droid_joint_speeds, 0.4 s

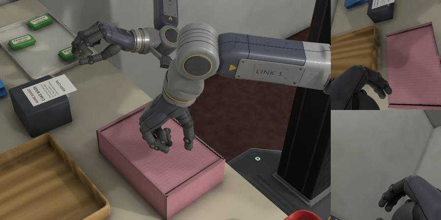R joints 68 64 -131 102 -63 -80 125, 547 -290 145, 90 -23 -37, 36 -10 93, 17, tips 15 31 125, 23 63 125, 6 63 125, -10 40 66, -22 39 59. L joints 25 90 -82 65 93 -81 -19, 568 111 178, -18 29 -94, -49 80 34, 30, tips 15 -24 125, 23 -69 125, 6 -69 125, -10 -40 66, -22 -39 59. Torso joints 553. Base. Camera 979 612 846, -45 -59 -67, -79 61 0

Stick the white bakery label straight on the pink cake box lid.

[-0.04, -0.11, -0.04, -0.19, -0.08, -0.01, 0.11, 0.82, 0.000, 0.000, 0.000, 0.000, 0.000, 0.000, 0.000, 0.000, 0.000, 0.000, 0.000, 0.000, 0.000, 0.000, 0.000, 0.00, 0.00, 0.00, 0.00, 0.00, 0.00, 0.00, 0.69, 0.000, 0.000, 0.000, 0.000, 0.000, 0.000, 0.000, 0.000, 0.000, 0.000, 0.000, 0.000, 0.000, 0.000, 0.000, 0.000, 0.000, 0.000, 0.000]
